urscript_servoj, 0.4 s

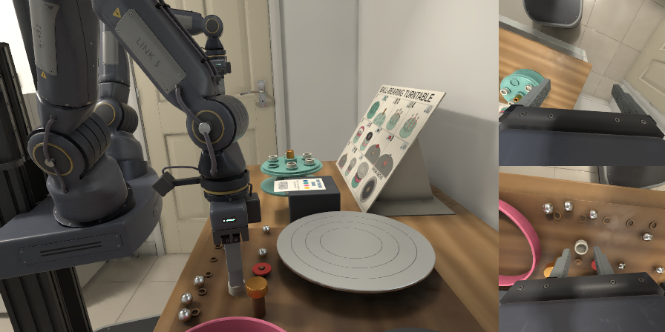R joints 18 18 -22 116 -15 35 -21, 322 -425 50, 0 0 -100, 11 99 0, 41. L joints -16 7 -13 98 -19 78 8, 402 263 267, 0 0 -100, 0 100 0, 110. Torso joints 466. Base. Camera 282 -843 329, 17 95 -28, 98 -20 -8
servoj([0.3159, 0.3137, -0.3888, 2.0252, -0.2649, 0.6187, -0.3656]) # right
rq_move(161) # right
servoj([-0.2826, 0.1193, -0.2184, 1.7018, -0.3314, 1.3595, 0.1415]) # left
rq_move(0) # left
set_torso([0.466])
set_base([0.000, 0.000, 0.0000])

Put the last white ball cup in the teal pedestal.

servoj([0.3422, 0.3619, -0.3835, 2.0304, -0.2529, 0.5618, -0.3796]) # right
set_base([0.000, 0.000, 0.0003])
